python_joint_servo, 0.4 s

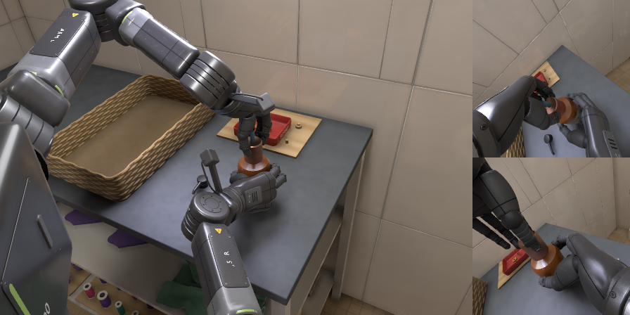R joints 57 -9 -89 84 -11 -55 147, 421 318 893, 15 90 -42, 99 -16 0, 64, tips 16 8 124, 24 87 125, 6 88 125, -10 43 56, -22 42 51. L joints 126 63 -124 128 63 -87 106, 424 318 969, -1 0 -100, -76 -65 1, 33, tips 16 -23 124, 21 -70 125, 4 -71 126, -12 -65 122, -28 -67 109. Torso joints 271. Base. Camera 261 -326 1472, 15 77 -63, 97 -24 -7
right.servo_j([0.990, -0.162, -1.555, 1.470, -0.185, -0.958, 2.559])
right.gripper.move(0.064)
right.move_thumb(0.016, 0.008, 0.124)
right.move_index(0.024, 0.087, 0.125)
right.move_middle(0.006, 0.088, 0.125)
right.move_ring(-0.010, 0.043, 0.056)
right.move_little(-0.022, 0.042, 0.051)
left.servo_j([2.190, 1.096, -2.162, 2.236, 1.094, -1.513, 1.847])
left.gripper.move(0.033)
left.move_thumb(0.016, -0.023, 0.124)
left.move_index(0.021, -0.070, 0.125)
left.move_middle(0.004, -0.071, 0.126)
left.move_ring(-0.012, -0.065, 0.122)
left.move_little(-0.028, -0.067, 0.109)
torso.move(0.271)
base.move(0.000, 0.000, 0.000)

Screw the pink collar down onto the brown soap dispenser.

right.servo_j([0.987, -0.160, -1.557, 1.468, -0.189, -0.953, 2.563])
right.gripper.move(0.049)
right.move_thumb(0.018, 0.057, 0.110)
right.move_index(0.021, 0.062, 0.121)
right.move_middle(0.006, 0.062, 0.119)
right.move_ring(-0.011, 0.043, 0.055)
right.move_little(-0.022, 0.041, 0.051)
left.servo_j([2.157, 1.402, -2.088, 2.218, 1.193, -1.042, 0.809])
left.gripper.move(0.017)
left.move_thumb(0.017, -0.044, 0.118)
left.move_index(0.021, -0.059, 0.123)
left.move_middle(0.004, -0.064, 0.124)
left.move_ring(-0.013, -0.066, 0.122)
torso.move(0.272)
